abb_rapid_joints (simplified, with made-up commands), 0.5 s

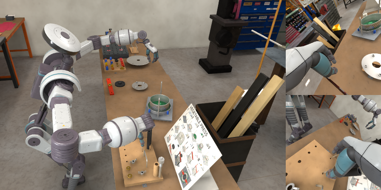R joints 85 94 -66 115 123 -65 -82, 503 -447 73, 13 -1 -99, -2 100 -1, 81, tips 22 8 154, 30 104 155, 6 114 155. L joints 117 54 -80 68 106 -67 -34, 883 415 193, 0 1 -100, -71 71 0, 16, tips 21 -40 153, 30 -76 155, 6 -76 155. Torso joints 434. Base. Camera 163 -1484 1107, 27 80 -54, 95 -31 3
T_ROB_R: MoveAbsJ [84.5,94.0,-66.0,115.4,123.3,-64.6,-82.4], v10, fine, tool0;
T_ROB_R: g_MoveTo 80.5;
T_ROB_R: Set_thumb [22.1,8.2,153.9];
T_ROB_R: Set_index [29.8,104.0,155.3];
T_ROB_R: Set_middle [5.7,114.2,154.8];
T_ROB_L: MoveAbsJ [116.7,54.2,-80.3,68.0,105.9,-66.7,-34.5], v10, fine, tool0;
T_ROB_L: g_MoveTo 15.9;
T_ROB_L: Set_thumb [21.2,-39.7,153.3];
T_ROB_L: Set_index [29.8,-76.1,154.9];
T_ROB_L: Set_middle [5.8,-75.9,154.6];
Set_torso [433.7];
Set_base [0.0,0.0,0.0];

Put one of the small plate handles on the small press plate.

T_ROB_R: MoveAbsJ [85.6,87.0,-61.6,120.7,116.2,-63.4,-66.0], v200, fine, tool0;
T_ROB_R: g_MoveTo 67.5;
T_ROB_R: Set_thumb [21.1,11.6,153.9];
T_ROB_R: Set_index [29.8,106.9,155.2];
T_ROB_R: Set_middle [5.7,108.7,154.8];
T_ROB_L: Set_thumb [21.2,-39.8,153.3];
T_ROB_L: Set_index [29.7,-76.0,154.9];
T_ROB_L: Set_middle [5.8,-76.5,153.7];
